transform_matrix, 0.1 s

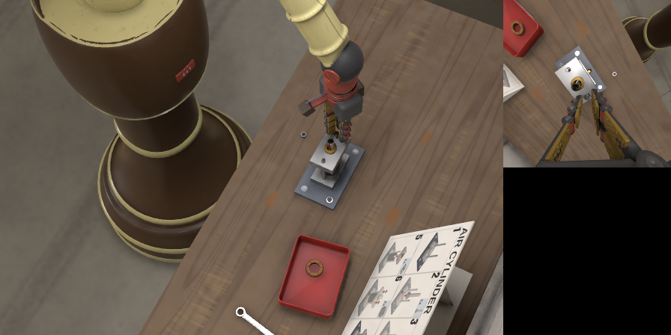R 588 91 142, 0 0 -100, -94 33 0, 19. Camera 1104 -602 1767, -34 28 -90, 75 66 -8
matrix: -0.330 -0.944 0.003 0.588 -0.944 0.330 -0.001 0.091 0.000 -0.003 -1.000 0.142; gripper: 0.019

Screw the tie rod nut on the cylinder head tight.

matrix: 0.204 -0.979 0.003 0.585 -0.979 -0.204 0.000 0.092 0.001 -0.003 -1.000 0.141
